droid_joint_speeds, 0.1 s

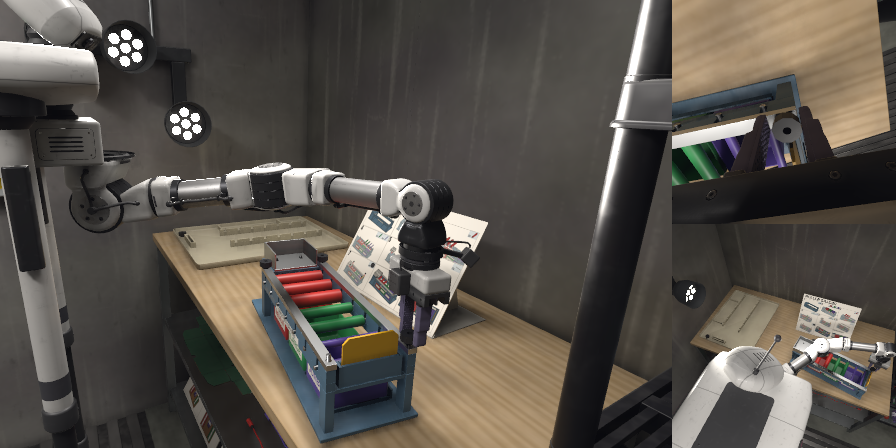R joints 27 98 91 53 82 94 -70, 639 -541 156, -1 -1 -100, -17 -99 1, 32. Torso joints 638. Base. Camera 179 -1011 516, 52 81 -27, 85 -53 4

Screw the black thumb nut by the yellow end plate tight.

[0.10, -0.01, 0.02, -0.08, 0.01, 0.00, -0.02, 0.72, 0.000, 0.000, 0.000, 0.00]
